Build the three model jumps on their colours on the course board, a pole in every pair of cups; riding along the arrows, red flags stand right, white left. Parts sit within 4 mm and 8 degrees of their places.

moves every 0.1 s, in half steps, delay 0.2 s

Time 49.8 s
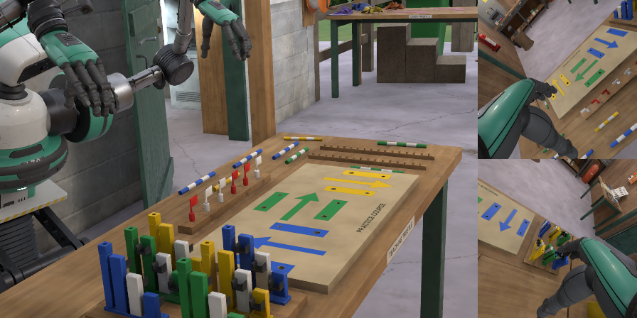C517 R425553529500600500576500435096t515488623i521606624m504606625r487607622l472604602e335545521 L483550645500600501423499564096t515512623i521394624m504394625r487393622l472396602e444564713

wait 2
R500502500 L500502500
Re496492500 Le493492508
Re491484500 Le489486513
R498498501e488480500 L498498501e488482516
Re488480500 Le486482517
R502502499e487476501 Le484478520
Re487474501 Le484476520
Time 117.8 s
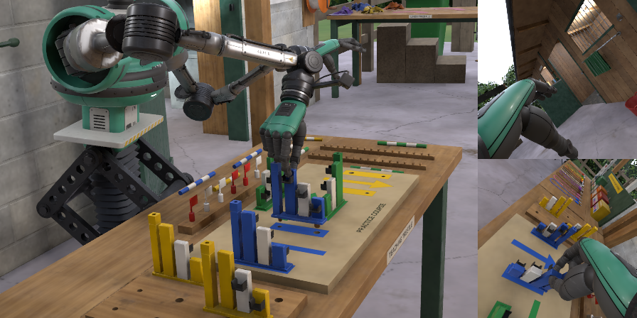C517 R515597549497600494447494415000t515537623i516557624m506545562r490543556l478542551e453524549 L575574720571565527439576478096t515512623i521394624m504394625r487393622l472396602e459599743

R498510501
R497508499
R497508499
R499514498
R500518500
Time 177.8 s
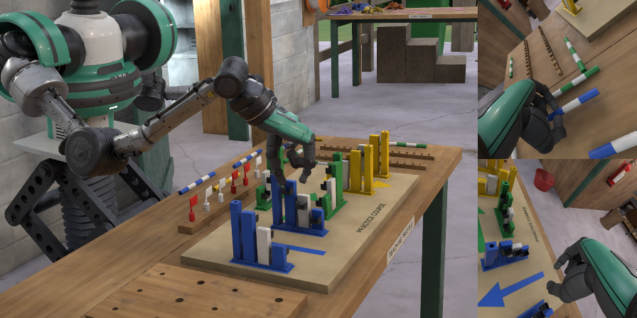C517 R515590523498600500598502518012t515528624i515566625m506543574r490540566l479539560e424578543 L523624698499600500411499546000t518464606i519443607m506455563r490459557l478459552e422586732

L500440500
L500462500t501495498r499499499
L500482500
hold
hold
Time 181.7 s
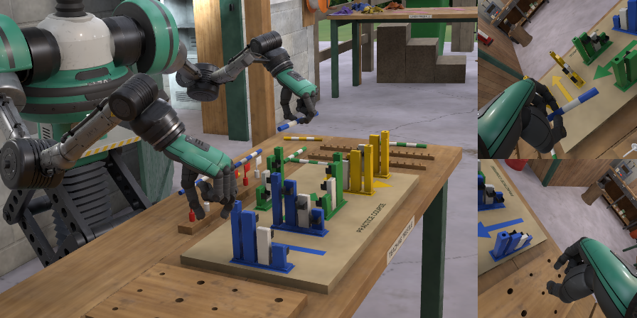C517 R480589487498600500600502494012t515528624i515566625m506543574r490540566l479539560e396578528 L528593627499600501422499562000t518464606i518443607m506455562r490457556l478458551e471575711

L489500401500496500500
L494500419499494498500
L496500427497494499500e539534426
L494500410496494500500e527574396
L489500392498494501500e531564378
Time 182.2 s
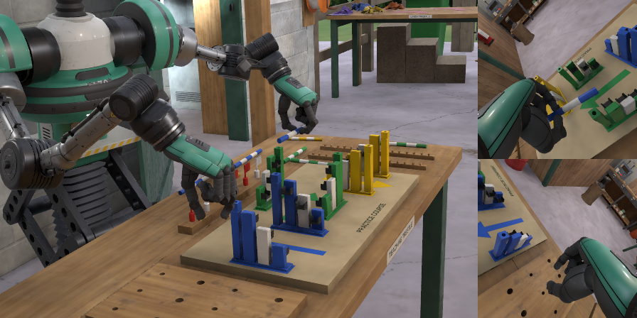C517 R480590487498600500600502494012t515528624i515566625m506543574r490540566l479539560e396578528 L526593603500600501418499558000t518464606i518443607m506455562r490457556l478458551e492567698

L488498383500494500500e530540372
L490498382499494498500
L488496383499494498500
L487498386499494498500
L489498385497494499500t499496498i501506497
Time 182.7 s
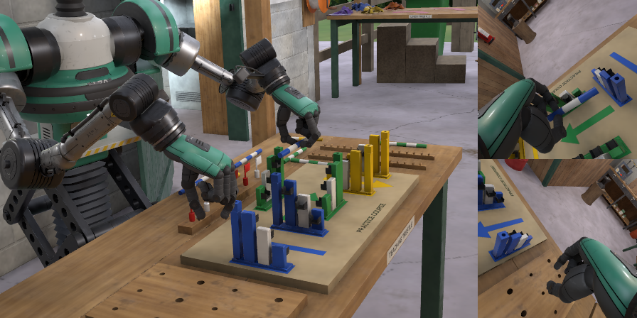C517 R480590487498600500600502494012t515528624i515566625m506543574r490540566l479539560e396578528 L523593570499600501415499552000t518464606i518443607m506455562r490457556l478458551e498578664

L490500387497494499500
L490508387500494500500
L491518388500494500500
L491532393497496499500
L492550402497496499500
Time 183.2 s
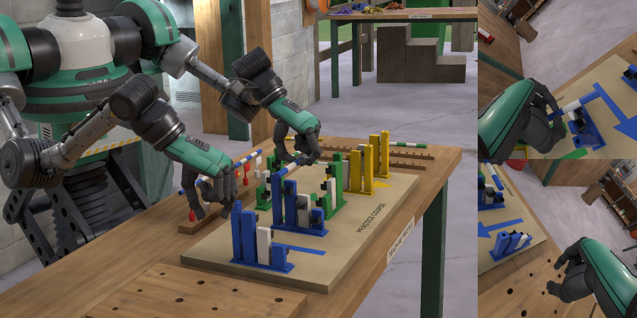C517 R480590487498600500600502494012t515528624i515566625m506543574r490540566l479539560e396578528 L521595542499600502412499548001t517465606i518443607m506455562r490457556l478458551e494576634

L494568426497496499500
L496578452
L498572476e485512490
L501554493
L503530501498498501500
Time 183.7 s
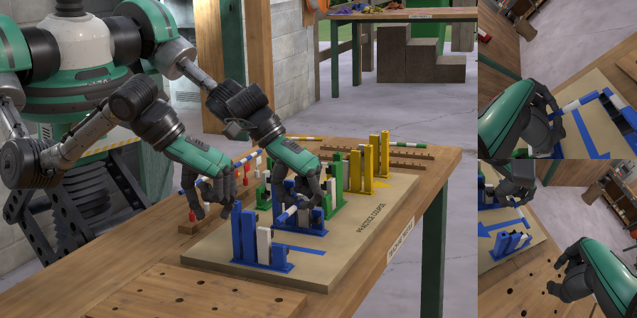C517 R480590487498600500600502494012t515528624i515566625m506543574r490540566l479539560e396578528 L519612525500600501411500546001t517465606i519443607m506455562r490457556l478458551e486575620

L502512504
hold
hold
L499502498496496502500
L500506496496490502500
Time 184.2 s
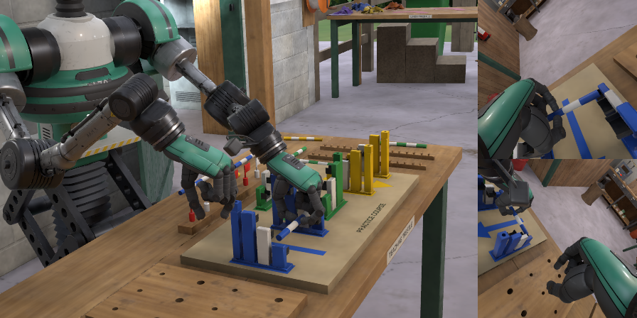C517 R480589487498600500600502494012t515528624i515566625m506543574r490540566l479539560e396578528 L519615525500600500411500545001t517465606i519443607m506455562r490457556l478458551e486576621

L500510496496492502500t501495499
L499510498
L498514501
L501518502
L500520500
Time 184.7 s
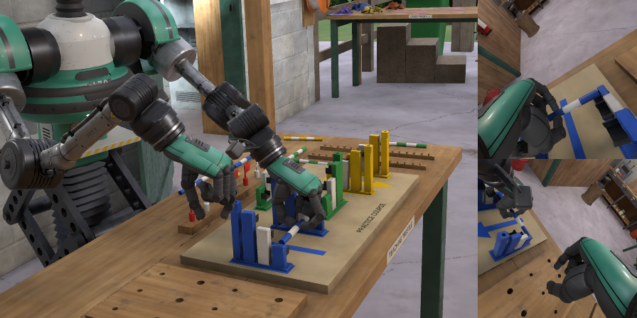C517 R480590487498600500600502494012t515528624i515566625m506543574r490540566l479539560e396578528 L519618524499600498409500541001t517465607i518443608m506455562r490457556l478458551e485577620

L500516500
L498508501
hold
hold
L500502500
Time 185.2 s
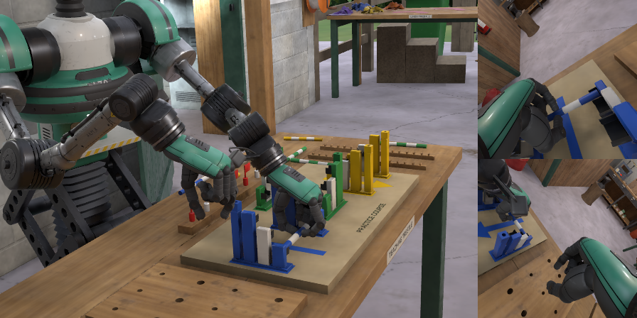C517 R480589487498600500600502494012t515528624i515566625m506543574r490540566l479539560e396578528 L519621524499600498409500541001t517465607i518443608m506455562r490457556l478458551e484578620

hold
Lt501496498i501504497
Lt500499499i500501499
L500502500t500501500i500499500
Lt500501500i500499500
L500500500t500502500i500498500
L500498500t500503500i499497500
L500496500t500505502i499496500
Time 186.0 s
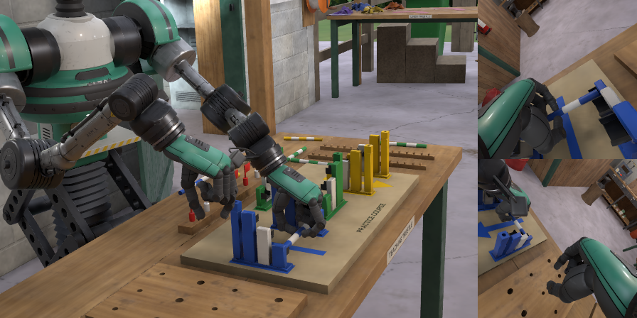C517 R480589487498600500600502494012t515528624i515566625m506543574r490540566l479539560e396578528 L519621524499600498409500541003t517466606i518442607m506455562r490457556l478458551e484578620

Lt500503500i499496500m500501502r500501502l500501501
Lm500501506r500501504l500502504
Lm500500507l501503504
Lt501500500m500500506r500501506l501501505
Lm500500505
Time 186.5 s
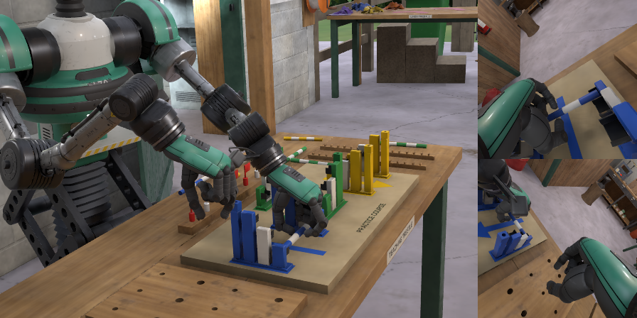C517 R480589487498600500600502494012t515528624i515566625m506543574r490540566l479539560e396578528 L519620524499600498409500541009t517470606i518436607m506456568r490458559l478460554e484578620

Lm500501504r500501505l501500503e515482503
Lm500500502r500500502l500500502e530466504
L500498500m500500502r500500502e534460504
Ll500500501e531460503
Le530456501
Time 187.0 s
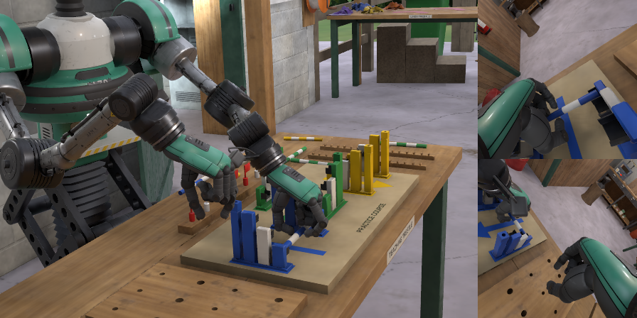C517 R480589487498600500600502494012t515528624i515566625m506543574r490540566l479539560e396578528 L519620524499600498409500541009t518471607i518436607m507457573r490460565l478461559e488573621

Le527454499
L498500501e521454497
Le518454495
hold
L501498502
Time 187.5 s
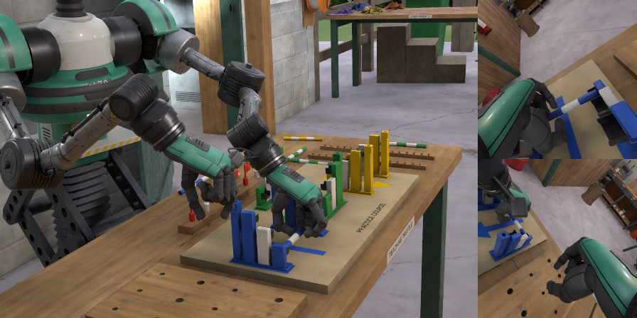C517 R480589487498600500600502494012t515528624i515566625m506543574r490540566l479539560e396578528 L519621524499600498409500541009t518471607i518436607m507457574r490460566l478461559e495561621

hold
hold
hold
L498482501502500499500t500501500i500498501e506486499
L498462501
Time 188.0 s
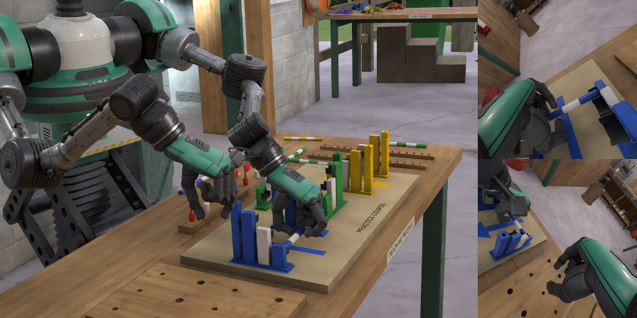C517 R480590487498600500600502494012t515528624i515566625m506543574r490540566l479539560e396578528 L519620524499600498409500541009t518471607i518436607m507457574r490460566l478461559e495560621

L501440506i500499500
L500426516
L503418542
L505422568501502502500
L507440592e541474587
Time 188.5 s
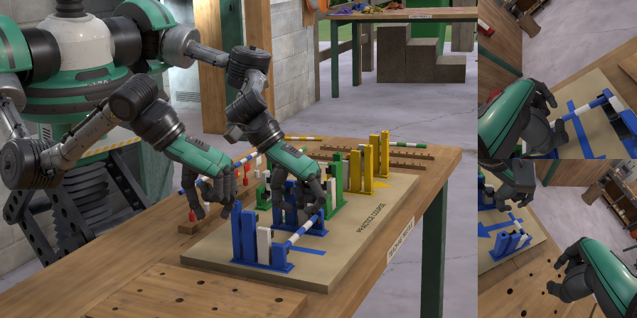C517 R480590487498600500600502494012t515528624i515566625m506543574r490540566l479539560e396578528 L519603530500600498409500541011t518471607i518435608m507456574r490460566l478461559e500554625

L508460605e537480601
L507478613e529488607
L506492615503502501500e520494610
L509498616e510492613
L509500616
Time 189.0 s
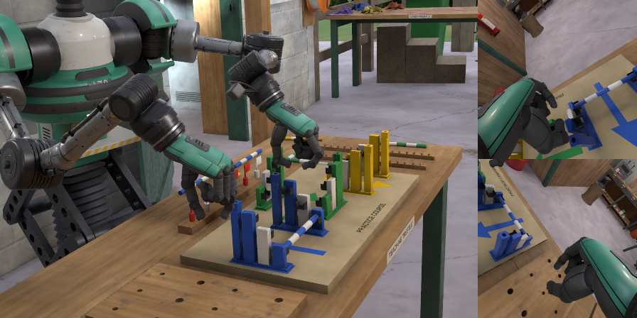C517 R480590487498600501600502494012t515528624i515566625m506543574r490540566l479539560e396578528 L521595558500600498409500542011t518472607i518435608m507456574r490460566l478461559e509549652

L507500617501502502500
L506502615
L507502617503502501500
L506502615
L508500614
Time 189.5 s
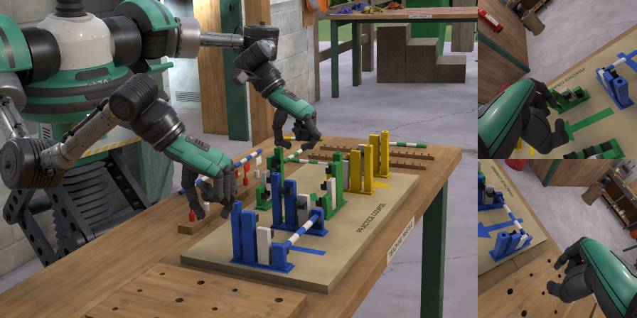C517 R480590487498600500600502494012t515528624i515566625m506543574r490540566l479539560e396578528 L523595586499600499410500543011t518472607i518435608m507456574r490460566l478461559e506546683

L508500614500502500500
L508500614
L508500614503502501500
L508500614503502501500
L508500614e401460573
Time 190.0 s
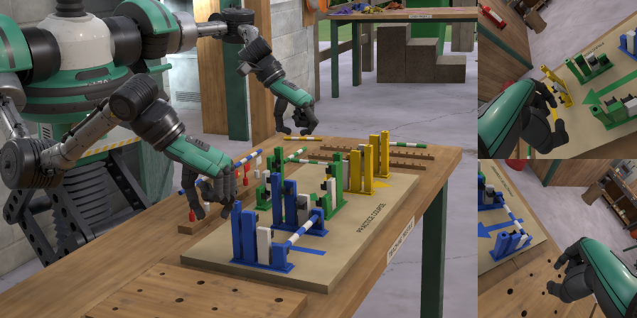C517 R480589487498600500600502494012t515528624i515566625m506543574r490540566l479539560e396578528 L525595616499600499411500545011t518472607i518435608m507456574r490460566l478461559e488535711

L508500614
L510498613500502500500
L510500613
L510504613
L510510613e416470517
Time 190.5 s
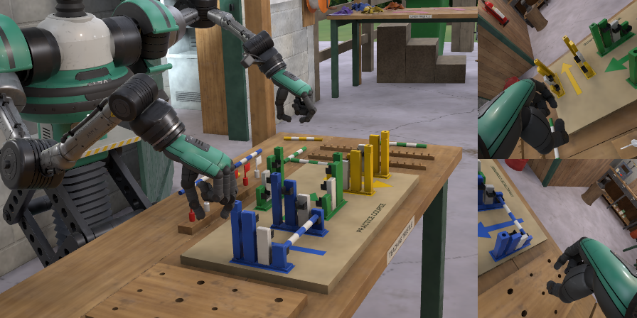C517 R480589487498600500600502494012t515528624i515566625m506543574r490540566l479539560e396578528 L528595647499600500411499546011t518472607i518435608m507456574r490460566l478461559e461524727

L510516613502502499500e428478510
L508526610e446482505
L508540605e464488501
L508560594e487500501
L507576579e504514503
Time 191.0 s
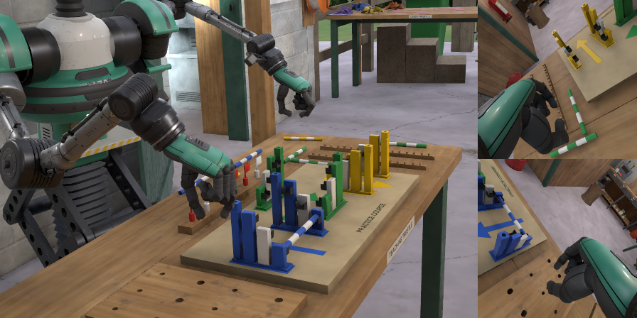C517 R480589487498600500600502494012t515528624i515566625m506543574r490540566l479539560e396578528 L530603679499600500412499547011t518472607i518435608m507456574r490460566l478461559e444518730

L504584557e520520503
L501582536e530522501
L501568518e528520501
L499546507
L499524503
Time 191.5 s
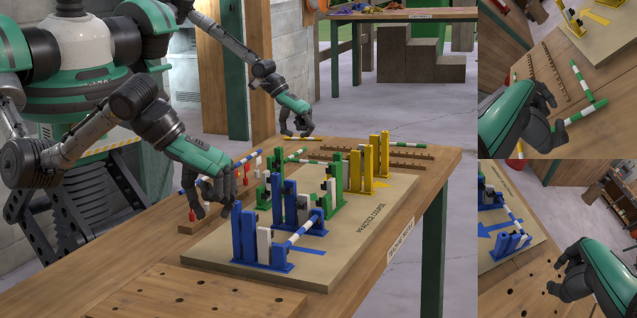C517 R480590487498600500600502494012t515528624i515566625m506543574r490540566l479539560e396578528 L531623690499600500412499548011t518472607i518435608m507456574r490460566l478461559e449523730

hold
hold
hold
hold
L501510502
L502522504
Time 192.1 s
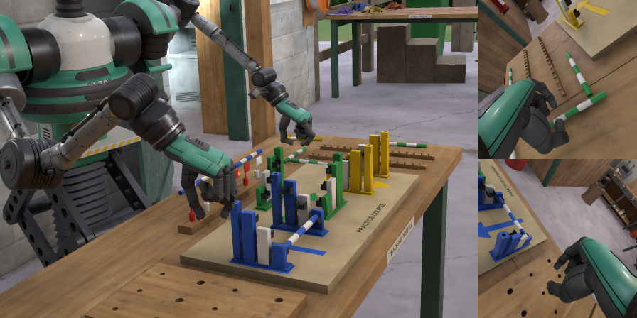C517 R480589487498600500600502494012t515528624i515566625m506543574r490540566l479539560e396578528 L530625690499600501412499548011t518472607i518435608m507456574r490460566l478461559e451524730

L502528504
L502528499t500497500i500503500
L500524500t500497499i500502499m500500499
L500516500t500498500i500502500m499500500
L500508500t500497500i501505500
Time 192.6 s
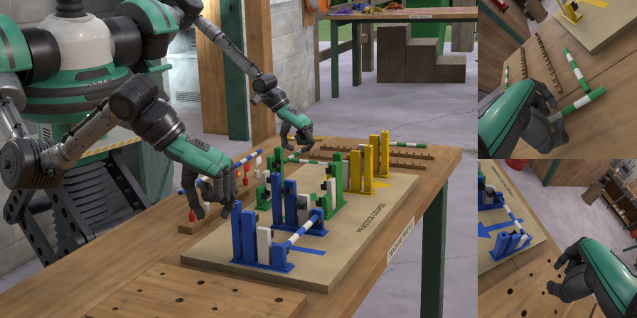C517 R480589487498600500600502494012t515528624i515566625m506543574r490540566l479539560e396578528 L531631690499600501412499548008t518469606i518436607m507456574r490460566l478461559e455526729

hold
Lt500497500i501504501
Lt500497500i500504501
Li500505500
Lt500501499i500501499m501500500
